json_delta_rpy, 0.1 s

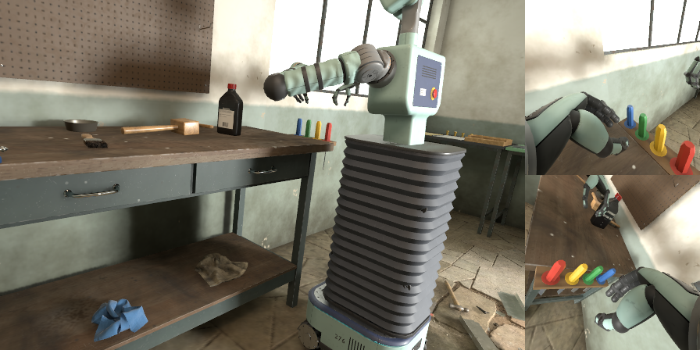R 434 -241 1064, 0 0 -100, 74 67 0, 30, tips 13 18 104, 18 60 106, 4 61 106. L 458 32 1063, -7 -66 -74, -97 23 -11, 27, tips 13 -20 104, 18 -58 105, 3 -61 105. Base. Camera -591 1349 1085, 68 -70 -23, -70 -71 9

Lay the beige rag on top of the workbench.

{"right": {"position": {"x": 1.1, "y": 7.6, "z": -0.4}, "rotation": {"roll": -0.1, "pitch": 0.0, "yaw": -0.2}}, "left": {"position": {"x": -2.0, "y": 20.9, "z": -0.5}, "rotation": {"roll": 5.4, "pitch": -1.7, "yaw": -3.3}, "grip": 0.37}}
